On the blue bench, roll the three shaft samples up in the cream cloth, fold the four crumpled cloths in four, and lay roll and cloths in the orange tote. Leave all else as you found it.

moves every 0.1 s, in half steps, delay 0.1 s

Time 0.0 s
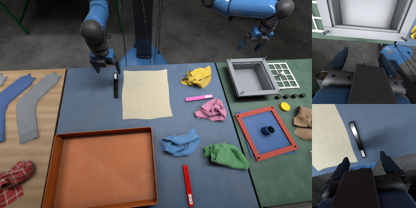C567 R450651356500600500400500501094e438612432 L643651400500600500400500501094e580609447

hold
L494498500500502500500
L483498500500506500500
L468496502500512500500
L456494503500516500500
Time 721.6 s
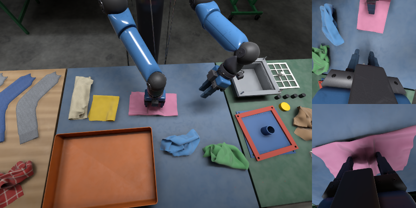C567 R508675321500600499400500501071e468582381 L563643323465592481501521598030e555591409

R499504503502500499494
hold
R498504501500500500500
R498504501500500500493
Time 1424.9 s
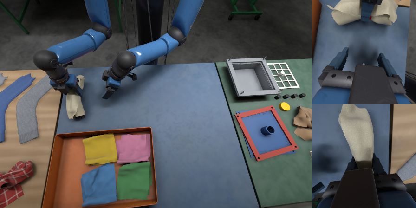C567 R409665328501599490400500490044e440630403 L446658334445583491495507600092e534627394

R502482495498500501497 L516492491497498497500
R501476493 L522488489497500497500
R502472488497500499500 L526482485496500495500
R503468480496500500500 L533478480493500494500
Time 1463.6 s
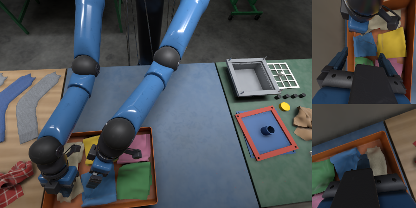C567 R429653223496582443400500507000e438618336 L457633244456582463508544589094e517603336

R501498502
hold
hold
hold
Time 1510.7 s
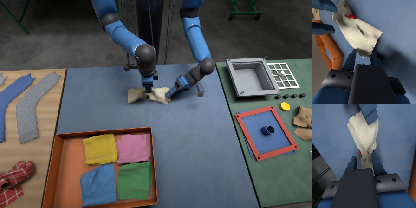C567 R501658339506600500501500400045e453618403 L528668331438573471567568531045e551618426

L493500499
L496498500
hold
L500500500
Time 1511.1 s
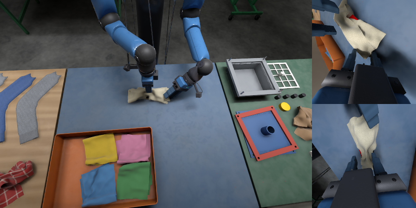C567 R501658339506600500501500400045e453618403 L526668330438573471567568531045e551618426

hold
hold
L500500500500500500491
hold
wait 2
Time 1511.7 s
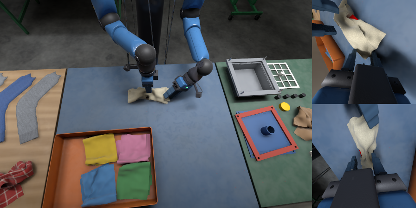C567 R501658339506600500501500400045e453618403 L526669330438573471566568531041e551618426

L501500502500500500490
L503500501
hold
L500500500
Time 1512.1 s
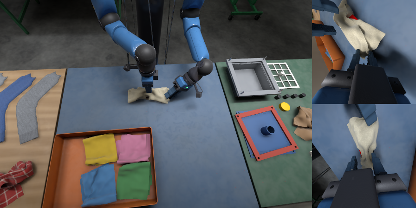C567 R501658339506600500501500400045e453618403 L526669330438573471566568531026e551618426

L500500500500500500490
hold
L501502502500500500492
L503502501500500500492
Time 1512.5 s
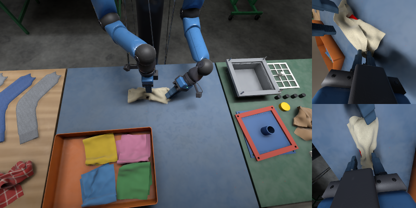C567 R501658339506600500501500400045e453618403 L526669330438573471566568531009e551618426

L503502501500500500495
hold
hold
hold
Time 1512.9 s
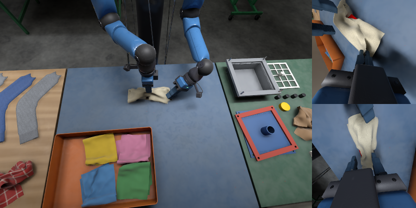C567 R501658339506600500501500400045e453618403 L527669331438573471566568531007e551618426

hold
hold
hold
hold
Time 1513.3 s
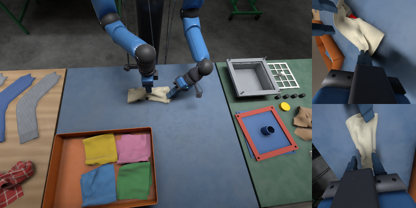C567 R501658339506600500501500400045e453618403 L527669331438573471566568531003e551618426

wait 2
L500496500
L501490497
L501484497
L502478495
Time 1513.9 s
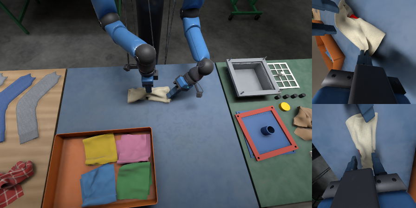C567 R501658339506600500501500400045e453618403 L527667330438573471566568531003e551618426

L501478493499500503500
L500478489
L500478485498500505500
L500480485498500505500
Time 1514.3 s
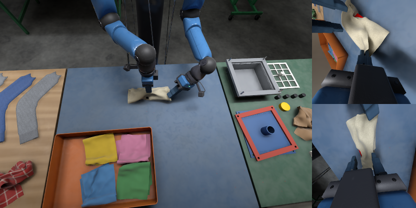C567 R501658339506600500501500400045e453618403 L527663328437572470565569530003e551618425

L500486489498500505500
L499490492
hold
hold
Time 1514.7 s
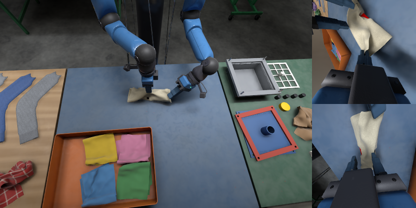C567 R501658339506600500501500400045e453618403 L527660326435570470563572529003e552618423

hold
hold
hold
hold
R501498502 L502498499505496502500
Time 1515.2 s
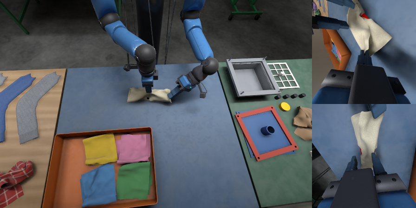C567 R501658339506600500501500400045e453618403 L527660326435570470563572529003e552618423

R501498502499500498496 L501496497510490503500
R500500504 L500494494515486505500
R500500504500500500494 L498494490521482509500
R500500504 L500494489525480509500
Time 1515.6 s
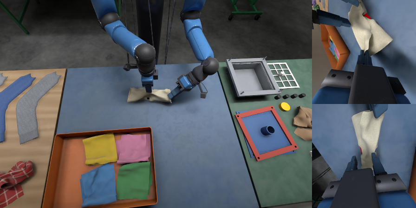C567 R501658339507600500501500400044e453618403 L527660325436570470560571538003e552618422

R501500504 L501494491525478509500
R501500504 L500494489525478507500
R500498506500500500495 L500492489525480507500
L499492492525480507500
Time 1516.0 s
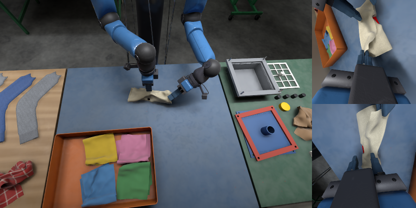C567 R501658340507600500501500400034e452618404 L527658323435572474545564562003e553618417

R500498504 L499494492525478507500
R500500504 L500496489525478507500
R502500506500500500495 L500498489525480507500
R502500506 L500498489526480507500
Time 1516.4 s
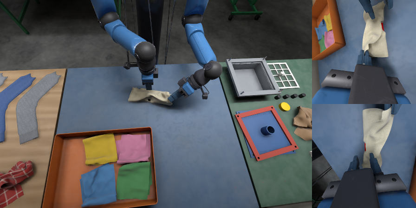C567 R501658341507600500501500400034e452618404 L527657321435572476532554577003e553619414

R500498504 L499498487526478507500
R500498504 L499500487524478506500
R501500504500500500495 L500500489524478506500
R501500504 L500500489526478505500
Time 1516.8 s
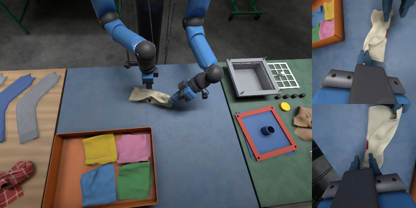C567 R501657342507600500501500400029e452618405 L527657318435573480516539591003e554618409

R500500504500500500497 L500500489526478505500
R500500504 L499500487524478506500
R501500504500500500496 L497500488524478506500
R501500504 L498500490526478505500
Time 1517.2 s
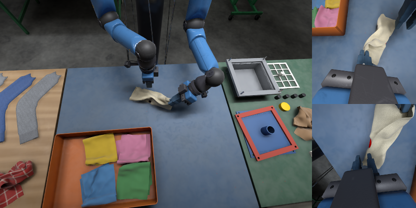C567 R501658343507600500501500400021e452618406 L527657316435574483499522598003e554618405

R500500504500500500497 L500502489526480505500
R500500504 L500502489526478505500
R501500504500500500497 L498502490525478503500
R501500504 L498504490525478503500
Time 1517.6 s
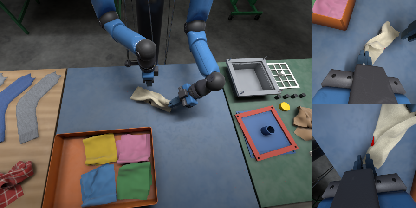C567 R501658344507600500501500400011e451618406 L526658313435575487480499598003e555617399

R501502504 L500504489525478503500
R501502504 L500506489524478501500
R501502504500500500496 L498506490524478501500
L498506490524476501500
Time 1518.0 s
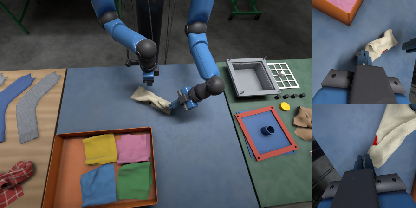C567 R502658344507600500501500400011e451618406 L526659311436576490466483593003e555617396

R501502502500500500495 L501506491524476501500
R501502504 L501506491524478501500
R501502504 L498506490522478502500
L499504492518482501500
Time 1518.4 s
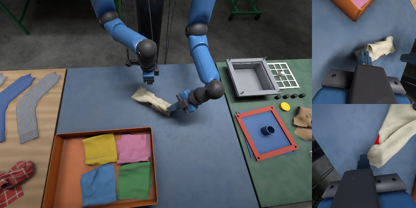C567 R502659345507600500501500400000e451618407 L526661309436577494450465579003e555616391

L500502496512488502500
L499500498507494501500
hold
hold
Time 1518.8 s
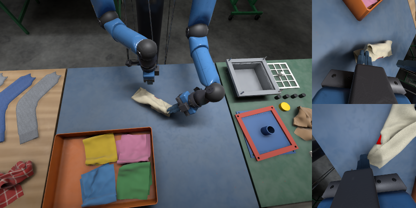C567 R502659345507600500501500400000e451618407 L526661308436577495444458572003e555616390

hold
R498502501496498500510
R496502500494496500500
R492504501487494501500
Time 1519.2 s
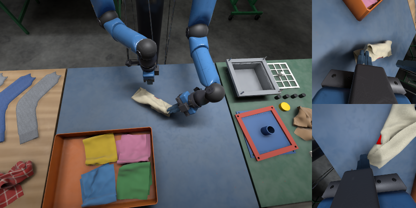C567 R502659345507600498502498400000e450618407 L526661308436577495444458572003e555616390

R489504500482492499515
R489506500480492499500
R489504500480492499507
R489504500480490499500
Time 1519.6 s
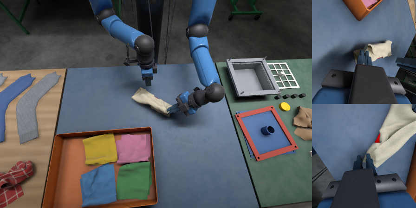C567 R500660345507599486507485401021e446619413 L526661308436577495444458572003e555616390

R488506498482490499506
R489506500482492499500
R489504500480492499506
R489504500480490499500
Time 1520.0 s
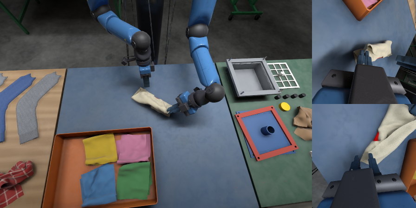C567 R497661345510596473514472405034e441618419 L526661308436577495444458572003e555616390

R489504500480490499505
R489506500480492499500
R491506499480492499503
R495508498481490497500
